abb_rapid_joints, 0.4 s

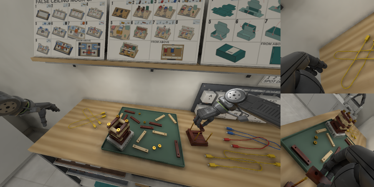R joints 93 59 -97 86 128 -74 -77, 505 -260 154, 0 0 -100, -11 99 0, 11, tips 13 28 104, 20 51 105, 5 51 105, -9 35 47, -18 35 43. L joints 36 116 -48 113 89 -40 28, 402 520 203, 0 0 -100, -97 -26 0, 81, tips 13 10 103, 18 -89 104, 3 -90 105, -11 -90 102, -24 -88 86. Torso joints 709. Base. Head 9 34. Camera 141 14 578, 82 12 -56, 15 -99 0
T_ROB_R: MoveAbsJ [92.7,59.1,-97.0,85.8,127.5,-74.1,-76.6], vmax, fine, tool0;
T_ROB_R: g_MoveTo 11.0;
T_ROB_R: Set_thumb [12.6,27.6,103.9];
T_ROB_R: Set_index [20.0,51.3,104.7];
T_ROB_R: Set_middle [5.0,51.0,104.8];
T_ROB_R: Set_ring [-8.5,35.0,47.3];
T_ROB_R: Set_little [-18.4,35.4,43.0];
T_ROB_L: MoveAbsJ [35.8,115.9,-47.9,113.3,88.6,-39.5,28.5], vmax, fine, tool0;
T_ROB_L: g_MoveTo 80.6;
T_ROB_L: Set_thumb [12.7,10.4,103.3];
T_ROB_L: Set_index [17.7,-89.0,104.2];
T_ROB_L: Set_middle [3.3,-89.5,105.2];
T_ROB_L: Set_ring [-10.5,-90.1,102.1];
T_ROB_L: Set_little [-23.6,-87.9,85.7];
Set_torso [709.3];
Set_base [0.0,0.0,0.0];
Set_head [8.6,34.2];

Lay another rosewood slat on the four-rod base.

T_ROB_R: MoveAbsJ [92.3,59.3,-96.9,84.9,127.9,-74.5,-77.6], vmax, fine, tool0;
T_ROB_R: g_MoveTo 0.0;
T_ROB_R: Set_thumb [14.7,44.7,97.4];
T_ROB_R: Set_index [18.7,42.9,101.8];
T_ROB_R: Set_middle [4.4,42.8,101.5];
T_ROB_R: Set_ring [-8.6,35.1,47.0];
T_ROB_R: Set_little [-18.1,35.5,43.1];
T_ROB_L: MoveAbsJ [35.6,116.0,-47.0,114.2,87.6,-40.2,29.9], vmax, fine, tool0;
T_ROB_L: Set_thumb [12.6,10.3,103.3];
Set_base [3.2,-27.2,0.0];
